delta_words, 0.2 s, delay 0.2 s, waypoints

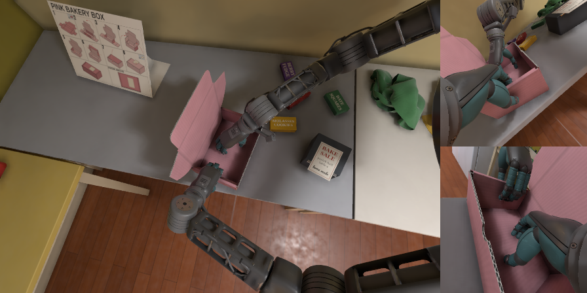R -16 748 242, 0 100 0, -94 0 -35, 51, tips 15 13 124, 21 80 125, 4 80 125, -12 80 122. L -78 715 112, 5 99 12, -40 13 -91, 12, tips 15 -43 124, 21 -69 124, 4 -70 124, -12 -70 121. Base. Camera 1545, -8 95 31, 100 9 0

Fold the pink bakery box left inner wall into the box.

R right 2 down 8 tipaway 0 close 3t502504501i501499499m499500500 L down 3 near 1 tipaway 14 tipright 6 close 11t504470485i500514497m501506498r500502499 B500500500
